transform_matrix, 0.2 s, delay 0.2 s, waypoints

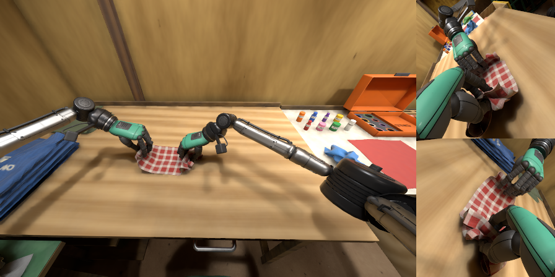R 520 74 833, 1 16 -99, 2 99 16, 2, tips 16 43 121, 21 59 124, 4 61 124, -12 60 122, -28 62 109. L 525 244 872, -1 -19 -98, 2 98 -19, 0, tips 15 -45 121, 28 -52 125, 4 -55 126, -12 -48 122, -28 -50 109. Base. Head 0 32. Camera 165 0 1260, 75 0 -66, 0 -100 0
right matrix: -1.000 0.022 0.005 0.520 0.023 0.987 0.157 0.074 -0.001 0.157 -0.988 0.833; gripper: 0.002; thumb: 0.016 0.043 0.121; index: 0.021 0.059 0.124; middle: 0.004 0.061 0.124; ring: -0.012 0.060 0.122; little: -0.028 0.062 0.109
left matrix: -1.000 0.020 -0.009 0.525 0.021 0.981 -0.194 0.244 0.005 -0.194 -0.981 0.872; gripper: 0.000; thumb: 0.015 -0.045 0.121; index: 0.028 -0.052 0.125; middle: 0.004 -0.055 0.126; ring: -0.012 -0.048 0.122; little: -0.028 -0.050 0.109
base: 0.000 0.000 0.000
head: 0.001 0.551

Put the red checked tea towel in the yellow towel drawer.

right matrix: -1.000 0.022 0.005 0.519 0.023 0.981 0.191 0.075 0.000 0.191 -0.982 0.832; gripper: 0.000; thumb: 0.019 0.068 0.108; index: 0.020 0.044 0.118; middle: 0.004 0.053 0.121; ring: -0.012 0.056 0.122; little: -0.028 0.059 0.109
left matrix: -1.000 0.020 -0.008 0.525 0.021 0.981 -0.194 0.244 0.004 -0.194 -0.981 0.872; thumb: 0.019 -0.070 0.108; index: 0.020 -0.037 0.117; middle: 0.005 -0.044 0.121; ring: -0.013 -0.048 0.122; little: -0.028 -0.051 0.109
base: 0.000 0.001 0.000
head: 0.000 0.553
